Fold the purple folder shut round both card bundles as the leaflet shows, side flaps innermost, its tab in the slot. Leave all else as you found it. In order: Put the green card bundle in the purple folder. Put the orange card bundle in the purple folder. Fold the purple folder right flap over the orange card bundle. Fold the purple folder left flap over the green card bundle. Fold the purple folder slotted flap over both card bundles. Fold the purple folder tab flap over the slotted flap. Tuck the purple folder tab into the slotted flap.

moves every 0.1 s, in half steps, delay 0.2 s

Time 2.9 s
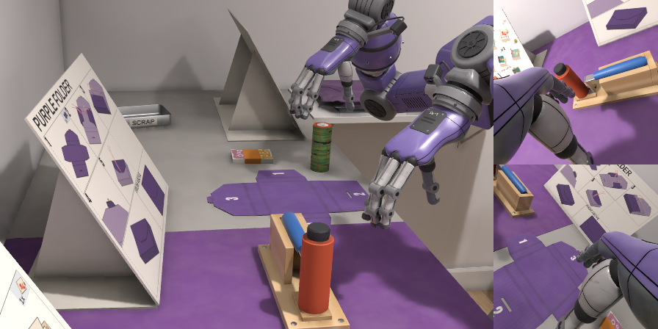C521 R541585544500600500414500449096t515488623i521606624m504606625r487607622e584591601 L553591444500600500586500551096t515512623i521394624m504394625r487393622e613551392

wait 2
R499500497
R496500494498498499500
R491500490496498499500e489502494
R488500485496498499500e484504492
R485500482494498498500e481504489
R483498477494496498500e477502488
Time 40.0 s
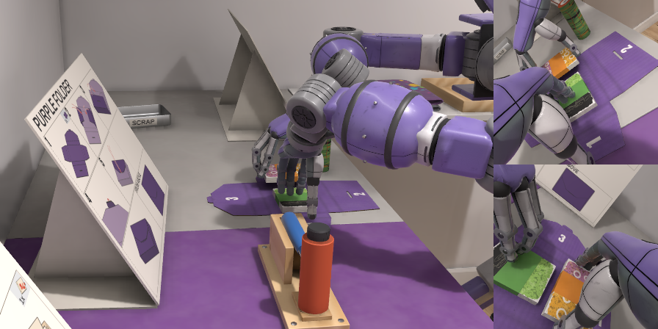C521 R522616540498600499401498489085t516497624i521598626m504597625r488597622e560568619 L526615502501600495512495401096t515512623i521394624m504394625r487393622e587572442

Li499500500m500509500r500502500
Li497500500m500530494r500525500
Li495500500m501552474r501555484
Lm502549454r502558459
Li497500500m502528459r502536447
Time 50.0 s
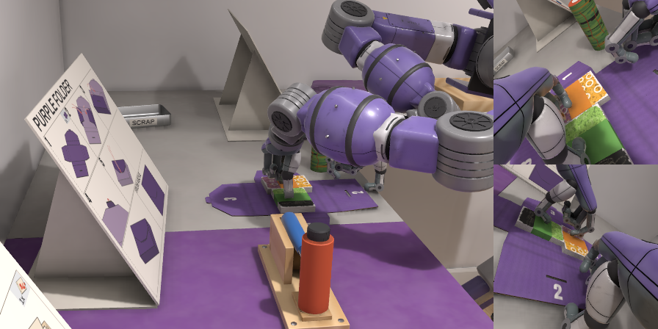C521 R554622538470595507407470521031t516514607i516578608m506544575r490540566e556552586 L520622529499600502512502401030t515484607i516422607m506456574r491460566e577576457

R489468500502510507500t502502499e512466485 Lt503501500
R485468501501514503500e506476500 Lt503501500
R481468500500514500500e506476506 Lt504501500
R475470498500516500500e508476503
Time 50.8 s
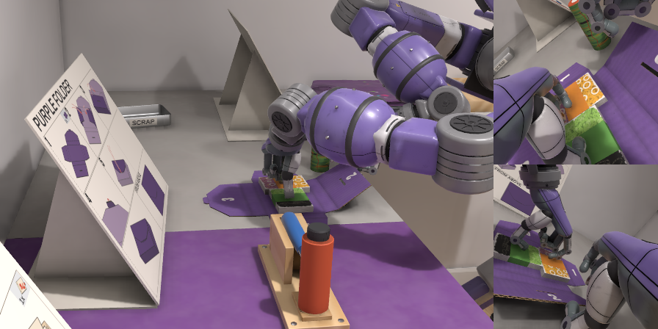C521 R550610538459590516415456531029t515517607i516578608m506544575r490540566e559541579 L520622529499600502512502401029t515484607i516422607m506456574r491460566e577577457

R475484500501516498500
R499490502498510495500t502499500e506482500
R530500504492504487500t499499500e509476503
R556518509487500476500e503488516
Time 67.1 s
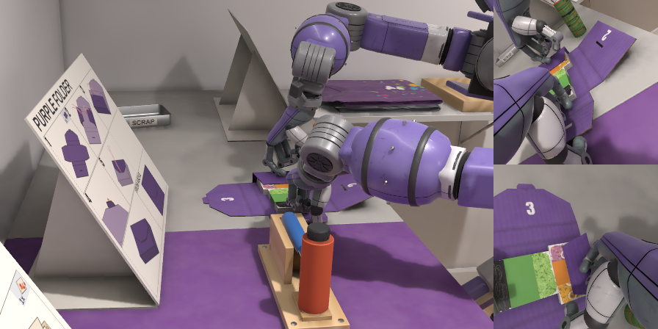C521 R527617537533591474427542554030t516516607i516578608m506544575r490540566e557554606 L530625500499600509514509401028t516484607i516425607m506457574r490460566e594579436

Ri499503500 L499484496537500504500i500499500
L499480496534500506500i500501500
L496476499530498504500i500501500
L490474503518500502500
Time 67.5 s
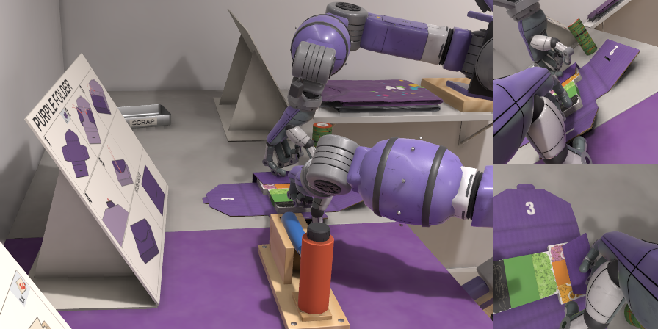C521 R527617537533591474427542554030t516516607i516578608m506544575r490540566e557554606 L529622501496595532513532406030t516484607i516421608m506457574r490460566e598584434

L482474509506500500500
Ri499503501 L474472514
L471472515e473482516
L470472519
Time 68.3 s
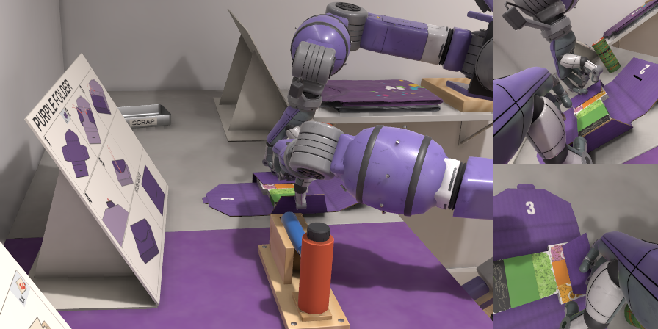C521 R527617537534591474427542554030t516516607i516578607m506544575r490540566e557554606 L522611506494591542513542410030t516484607i516422608m506457574r490460566e593584438

L496502530504500499500t499500500
L493508527504500495500
L491510525503500491500
L493508514501500492500
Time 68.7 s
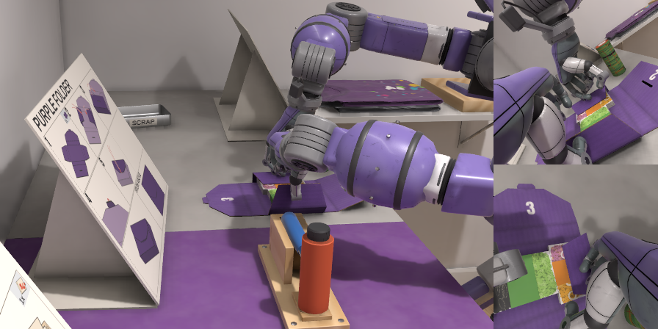C521 R527617537534591474427542554030t516516607i516578607m506544575r490540566e557554606 L521610512494590543513544411030t516484607i516422608m506457574r490460566e591584441

hold
hold
hold
Lt501499500
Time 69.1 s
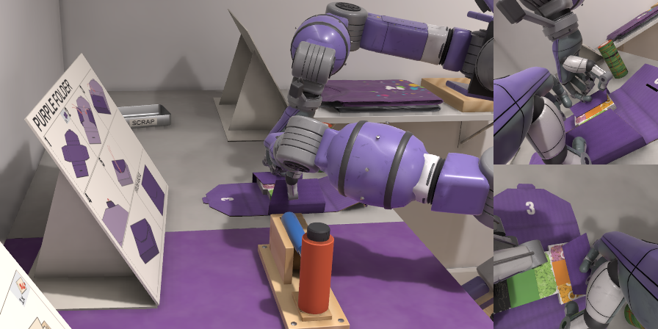C521 R527617537534591474427542554030t516516607i516578608m506544575r490540566e557554606 L520611515498590544515544411030t515484607i516422608m506457574r490460566e588584444

hold
L497502501
hold
L497502501
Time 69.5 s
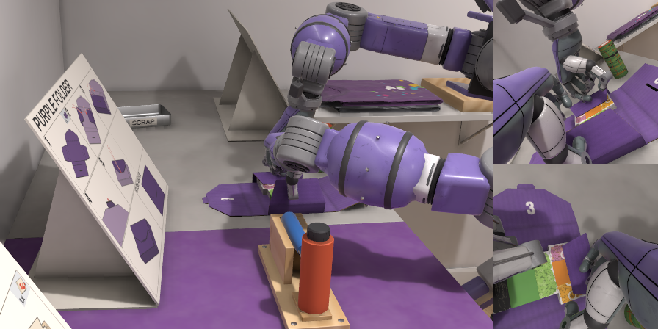C521 R527617537534591474427542554030t516516607i516578608m506544575r490540566e557554606 L520611515498590544515543411029t516484607i516422608m506457574r490460566e588584444

Ri499503501
Lt500501500
L497502501501500498500t499503502i499498502
L492498506499500491500t498509510i499493510
L488496511495500483500t498514516i499488517
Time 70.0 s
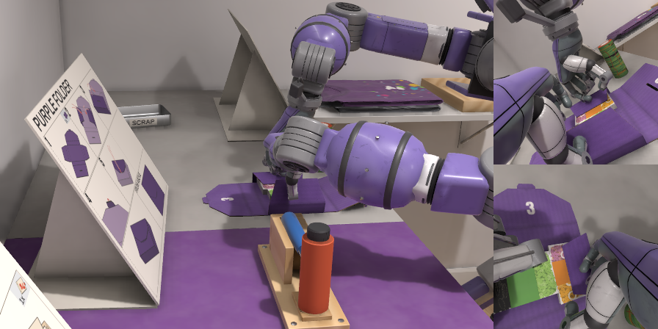C521 R527617537534591474427542554030t516516607i516578608m506544575r490540566e557554606 L520611515498590544515544411029t516484607i516422608m506457574r490460566e588584444

L486494516490500480500t493516513i500488513
L485498518488502479500t500516506i501485505
L483498519488502479500t502513501i500487500
L481500519488502479500i501490499e464470549
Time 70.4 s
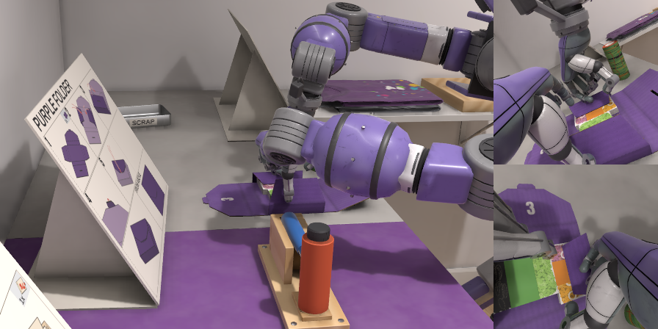C521 R527617537534591474427542554030t516516607i516578608m506544575r490540566e557554606 L518610517509591540519538409056t512502623i515407625m506457574r490460566e584582448

L481502517488502481500t503503499i500496499
L485504514486502485500
L486508516484502490500t501498500
L488510517485500495500t499497501
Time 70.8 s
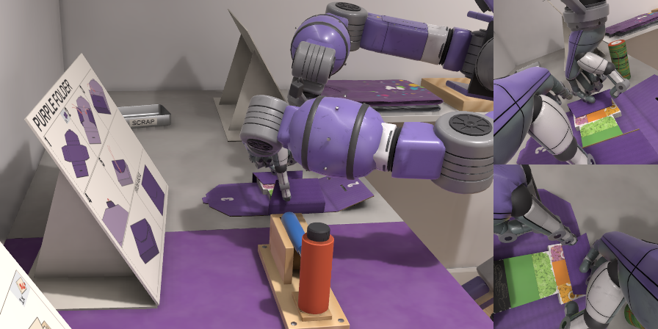C521 R527617537534591474427542554030t516516607i516578608m506544575r490540566e557554606 L515610520523592532523527406073t516514622i515394624m506457574r490460566e576577458

Ri500502501 L488512517486500497500t499496501
L491512514485502499500t499496501
L493514514485502499500t497495501
L493514514488502498500
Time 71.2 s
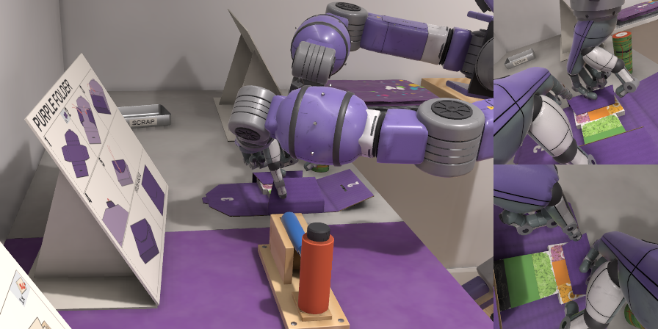C521 R527617537533591474427542554030t516516607i516578608m506544575r490540566e557554606 L513612523527594522523516404073t518514622i515394624m506457574r490460566e572574466

L493514513490502499500t497495501
L495512513490502499500t497495501
L496512511492504499500t497495501
L496514511492504499500t497495500
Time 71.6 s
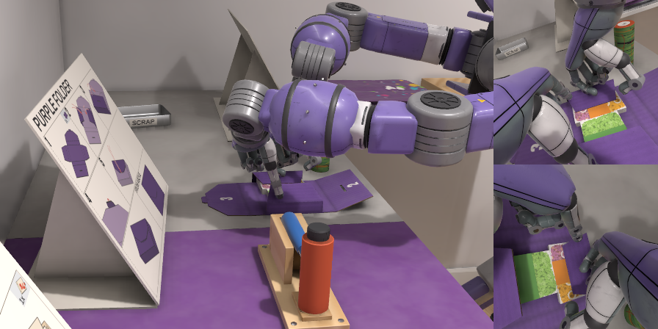C521 R527617537533591474427542554030t516516607i516578608m506544575r490540566e557554606 L512614525529595513522506403071t518511623i515394624m506457574r490460566e570572472

L499518510492504499500t497497500
L499518508494502498500
L499512504496502499500t498498500
hold
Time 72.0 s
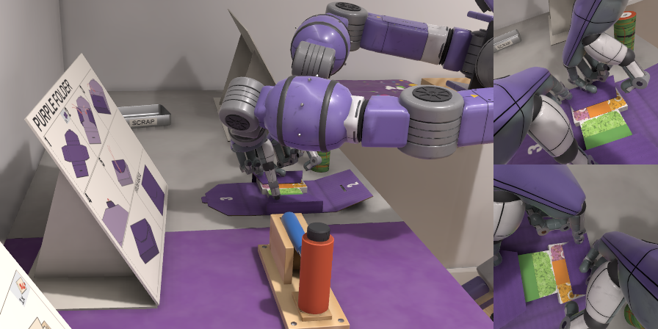C521 R527617537533591474427542554030t516516607i516578608m506544575r490540566e557554606 L512617527530595506520500402069t516510623i515394624m506457574r490460566e569571478

Ri500501500
L500508500
Li500501500
hold
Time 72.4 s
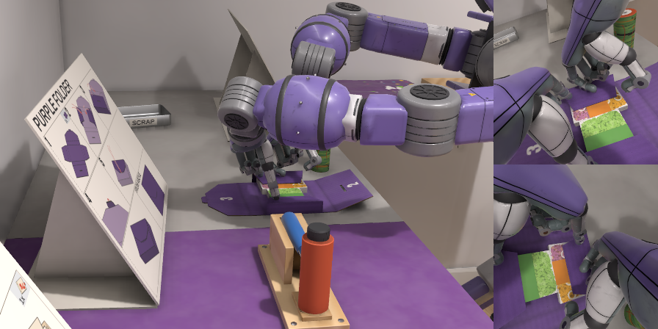C521 R527617537533591474427542554030t516516607i516578608m506544575r490540566e557554606 L512617527530595504519498402069t516509623i515394623m506457574r490460566e568571480

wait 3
Li500498499
Li500497499
hold
Li500497499
Lt498498500
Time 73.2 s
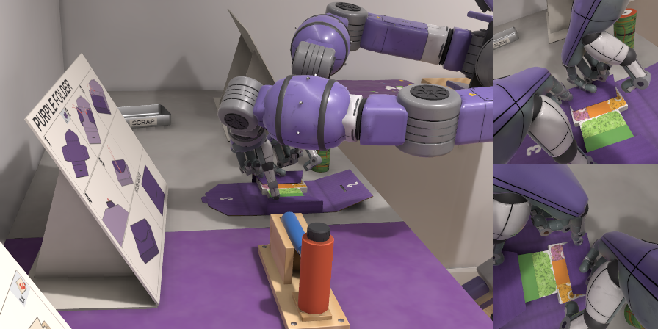C521 R527617537533591474427542554030t516516607i516578607m506544575r490540566e557554606 L512617527530595504519498402068t516509623i515396624m506457574r490460566e568571479

Li500498499
Ri500501501
hold
hold
hold
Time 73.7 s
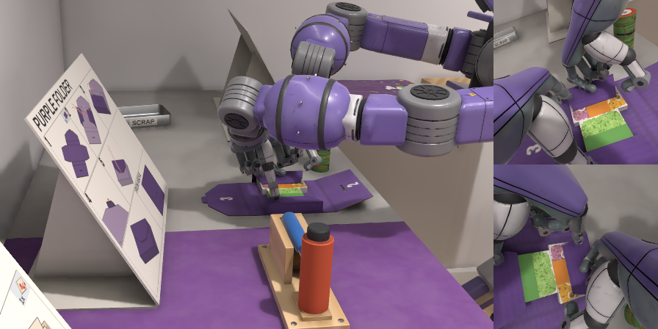C521 R527617537533591474427542554030t516516607i516578607m506544575r490540566e557554606 L512617527530595504519498402068t515509623i515395624m506457574r490460566e568571479

hold
hold
Li500497499
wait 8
Li499499499
hold
Li499500500
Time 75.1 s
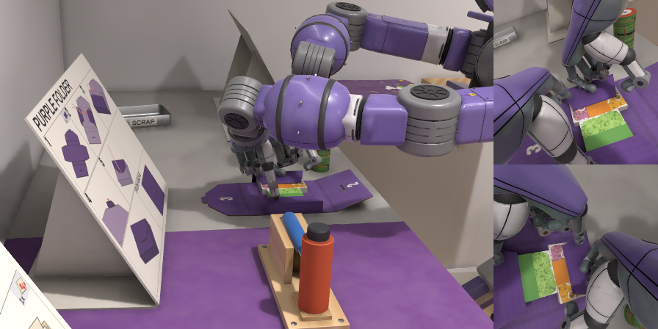C521 R527617537533591474427542554030t516516607i516578608m506544575r490540566e557554606 L512617527530595504519498402068t515508623i515394623m506457574r490460566e568571479

hold
hold
hold
Lt499498501
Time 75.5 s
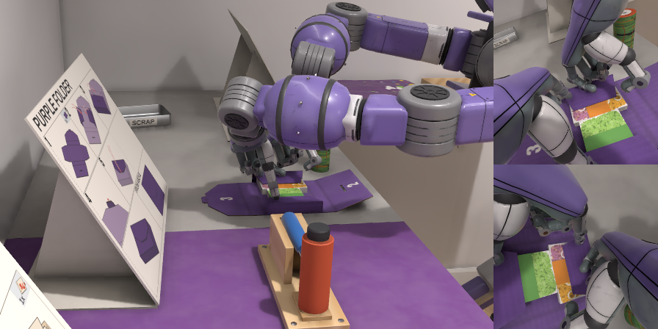C521 R527617537533591474427542554030t516516607i516578608m506544575r490540566e557554606 L512617527530595504519498402068t515508622i515394623m506457574r490460566e568571479

hold
Li500501500
Lt499498500
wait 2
Li500501501
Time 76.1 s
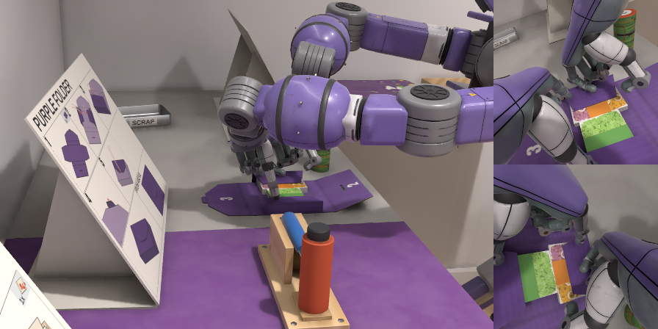C521 R527617537533591474427542554030t516516607i516578608m506544575r490540566e557554606 L512617527530595504519498402068t515509623i515394623m506457574r490460566e568571479

hold
Li500502501
hold
hold
hold
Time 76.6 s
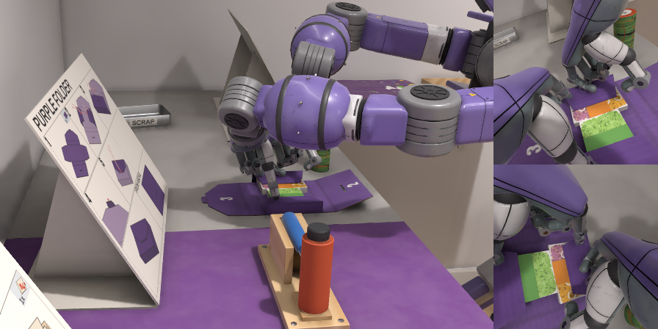C521 R527617537533591474427542554030t516516607i516578608m506544575r490540566e557554606 L512617527530595504519498402068t516509623i515394624m506457574r490460566e568571479

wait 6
R516478508501498503500
R533452514507494509500 Li500502501
R543454511510490519500e512456513
R547478504514488526500i500499499
R549496498517488529500
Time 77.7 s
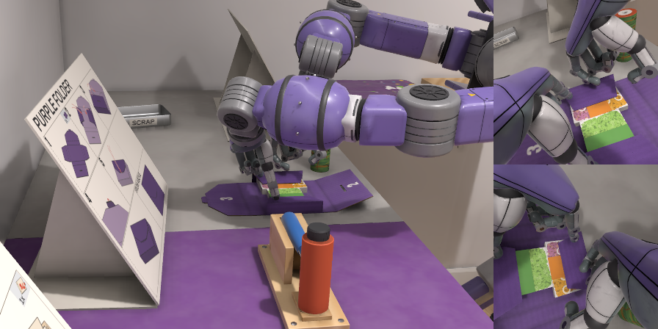C521 R530612539531592477425539554030t516516607i516579608m506544575r490540566e558551608 L512617527530595504519498402068t516509623i516394624m506457574r490460566e568571479

R549502498519488530500
R550502497519486530500
R549504498517486529500
R550504497519486530500e500476447
